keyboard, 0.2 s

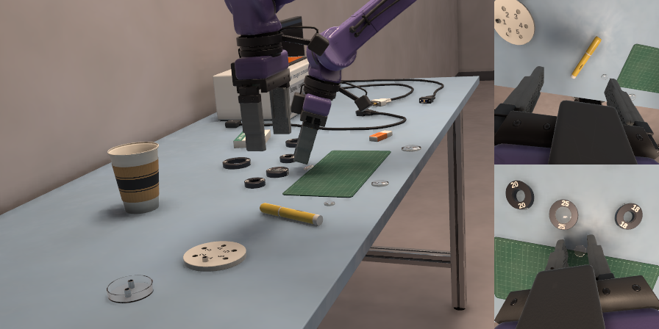R 73 345 1308, -34 94 3, 8 0 100, 32. L 10 234 1026, 0 100 0, 41 0 91, 94. Camera 380, -3 26 96, 99 10 0

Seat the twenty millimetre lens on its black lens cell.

R> f1
